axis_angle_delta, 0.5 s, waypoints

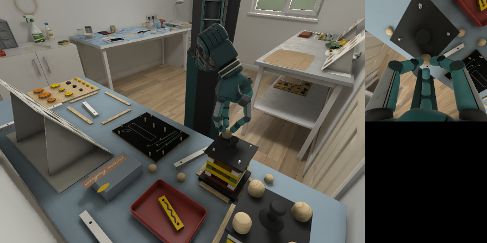R 432 115 166, 12 4 -99, -26 -96 -7, 18, tips 0 -15 152, 15 9 151, -16 9 153. Base. Camera 900 75 501, -80 -17 -58, -23 97 3

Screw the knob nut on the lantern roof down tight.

position: 0.2 0.1 -1.0; rotation: -0.10 -0.02 0.99 17.1; gripper: 1.6; thumb: 0.0 0.0 0.0; index: -0.1 0.0 0.1; middle: 0.2 -0.1 0.0
base: 0.0 0.0 0.0
